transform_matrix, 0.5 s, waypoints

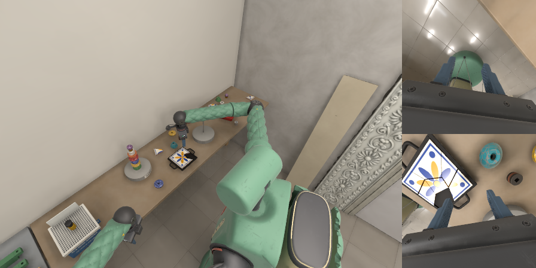R 599 -458 102, 0 0 -100, 67 -74 0, 67. L 518 173 96, 0 0 -100, 18 -98 0, 52. Base. Camera 88 359 1139, 29 -64 -71, -91 -41 -1
right matrix: 0.739 0.674 0.001 0.599 0.674 -0.739 0.004 -0.458 0.004 -0.002 -1.000 0.102; gripper: 0.067
left matrix: 0.985 0.175 0.001 0.518 0.175 -0.985 -0.003 0.173 0.001 0.003 -1.000 0.096; gripper: 0.052
base: 0.000 0.000 0.000

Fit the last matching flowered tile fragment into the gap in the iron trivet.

right matrix: 0.740 0.673 -0.002 0.659 0.673 -0.740 0.004 -0.653 0.001 -0.004 -1.000 0.125
left matrix: 0.985 0.175 0.001 0.519 0.175 -0.985 -0.003 0.172 0.000 0.003 -1.000 0.096
